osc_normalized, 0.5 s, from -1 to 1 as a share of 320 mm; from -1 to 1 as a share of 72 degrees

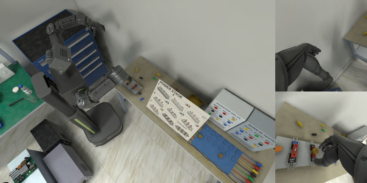R 429 -95 96, 0 -1 -100, 94 -34 0, 34, tips 12 16 104, 17 62 105, 3 63 105, -11 63 102, -23 65 91. L 448 331 312, 0 0 -100, -100 0 0, 81, tips 13 10 103, 18 -89 104, 3 -90 105, -11 -90 102, -24 -88 86. Base. Camera 174 -779 1211, 21 42 -88, 83 -56 -7

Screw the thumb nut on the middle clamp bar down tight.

[0.038, -0.001, 0.000, 0.003, 0.000, 0.199, 0.14, 0.000, 0.000, 0.000, 0.000, 0.000, 0.000, 0.000, 0.000, 0.000, 0.000, 0.000, 0.000, 0.000, 0.000, 0.000, 0.000, -0.001, 0.000, 0.000, 0.000, 0.000, -1.00, 0.000, 0.000, 0.000, 0.000, 0.000, 0.000, 0.000, 0.000, 0.000, 0.000, 0.000, 0.000, 0.000, 0.000, 0.000, 0.000, 0.000, 0.000]
